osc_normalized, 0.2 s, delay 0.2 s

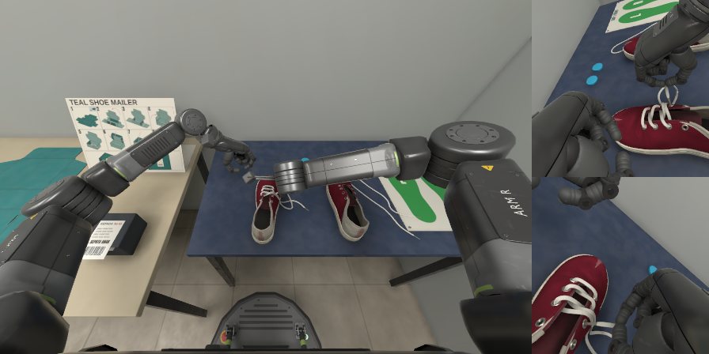R 470 -58 102, 0 -5 -100, 100 -7 1, 0, tips 18 39 107, 19 51 109, 6 44 68, -10 41 60, -21 40 54. L 515 80 154, -24 -13 -96, -47 88 0, 5, tips 18 -32 107, 18 -62 108, 6 -43 74, -10 -40 66, -21 -39 60. Base. Head 0 46. Camera 100 1 603, 66 0 -76, 0 -100 0

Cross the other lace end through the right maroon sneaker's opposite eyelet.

[-0.007, 0.027, -0.028, 0.087, 0.029, 0.011, 0.99, 0.000, 0.000, 0.000, 0.000, 0.000, 0.000, 0.000, 0.000, 0.000, 0.000, 0.000, 0.000, 0.000, 0.000, 0.000, 0.000, 0.000, 0.000, 0.000, 0.000, 0.000, 0.90, 0.000, 0.000, 0.000, 0.000, 0.000, 0.000, 0.000, 0.000, 0.000, 0.000, 0.000, 0.000, 0.000, 0.000, 0.000, 0.000, 0.000, 0.000, 0.000, 0.000]
